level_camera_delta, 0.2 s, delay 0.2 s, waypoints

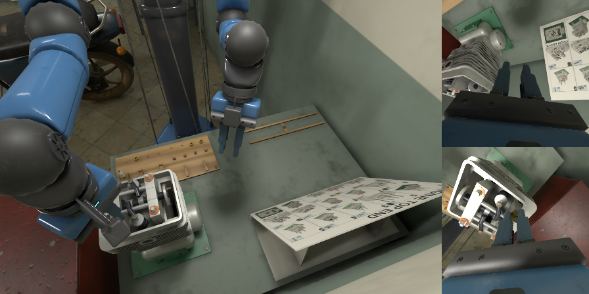R -194 412 110, 0 100 0, -41 0 -91, 12. L 23 439 282, -11 91 -41, 97 0 -25, 23. Base. Camera 714, 0 84 54, 100 -1 0

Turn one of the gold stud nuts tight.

R499500500500552500496 L500500500500500500500 B500500500
